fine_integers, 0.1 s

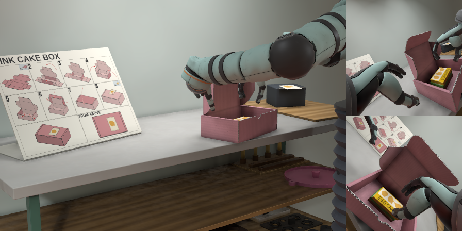R 426 152 117, 17 4 -98, 99 0 17, 44, tips 13 11 104, 18 68 105, 3 67 105. L 452 336 131, 11 -58 -81, -84 38 -38, 61, tips 13 -2 104, 18 -76 105, 4 -77 105. Base. Camera -455 1507 385, 65 -74 -20, -75 -66 -2
42635,15195,11684,21455,21519,2245,4358,1261,1127,10423,1794,6754,10521,342,6736,10505,45190,33582,13068,14032,-24311,8619,6146,1294,-230,10437,1778,-7615,10500,354,-7658,10513,0,0,0

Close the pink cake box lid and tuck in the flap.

42652,15195,11670,21457,21522,2249,4370,1278,1112,10422,1790,6759,10507,339,6668,10523,46743,33575,12931,14840,-22522,8697,6184,1272,-152,10423,1775,-7633,10498,353,-7656,10490,-1,0,0
